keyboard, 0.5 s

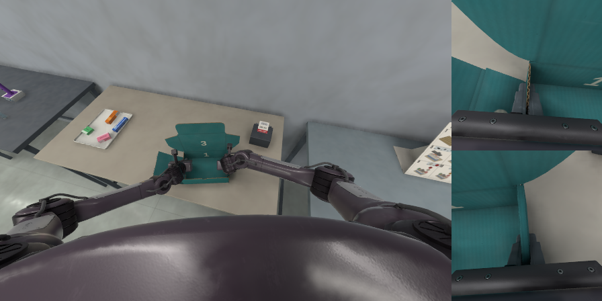R 11 758 366, -1 91 41, 100 0 4, 9. L -230 753 398, -4 69 72, 100 0 6, 2. Base. Camera 790, 0 85 52, 100 0 0

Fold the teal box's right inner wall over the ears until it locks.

R> f16 x3 L> x2
